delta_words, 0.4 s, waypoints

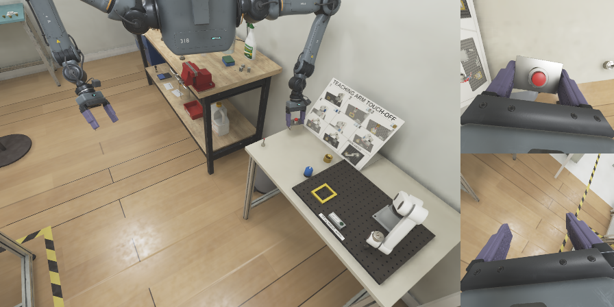R -497 661 767, 48 72 -50, -31 -40 -86, 94. L 369 863 1016, 9 93 -36, -97 0 -25, 70. Base. Camera 1752, 1 74 67, 100 -2 0

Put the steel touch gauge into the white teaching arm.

R right 1 L right 24 up 22 near 137 ccw 7 close 16 B500500500
